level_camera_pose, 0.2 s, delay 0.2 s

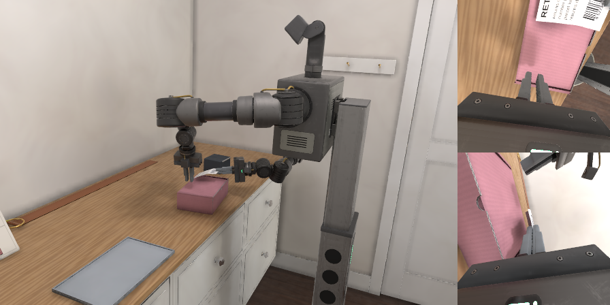R -23 574 1645, -99 10 -1, -10 -99 3, 0. L -146 571 1523, 5 98 20, 97 0 -26, 12. Base. Camera 708, 1 28 96, 100 -4 0
R494644661401510499490401503000 L463643631505598520597500474012 B500500500

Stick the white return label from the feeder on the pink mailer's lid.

R491644647401510495490401503000
